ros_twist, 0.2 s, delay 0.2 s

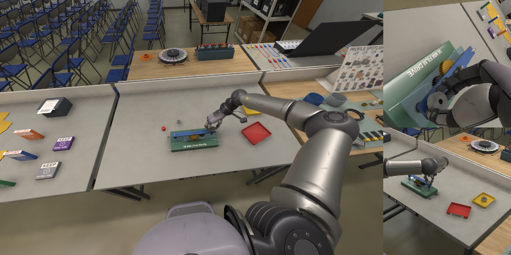R 479 -172 906, 0 0 -100, -11 99 0, 21, tips 13 21 105, 20 54 106, 5 55 106, -9 34 55. Base. Head -8 55. Camera 122 -12 1451, 57 -8 -82, -14 -99 0

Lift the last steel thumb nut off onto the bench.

twist: {linear: {x: 0.000, y: 0.000, z: 0.000}, angular: {x: 0.00, y: 0.00, z: 0.00}}
gripper: {position: 0.003}
thumb: {thumb_x: 0.000, thumb_y: 0.019, thumb_z: -0.009}
index: {index_x: 0.000, index_y: -0.009, index_z: -0.006}
middle: {middle_x: 0.000, middle_y: -0.013, middle_z: -0.006}
ring: {ring_x: 0.000, ring_y: 0.000, ring_z: -0.007}
cmd_vel: {linear: {x: 0.000, y: 0.000}, angular: {z: 0.00}}
head: {pan: 0.00, tilt: 0.00}
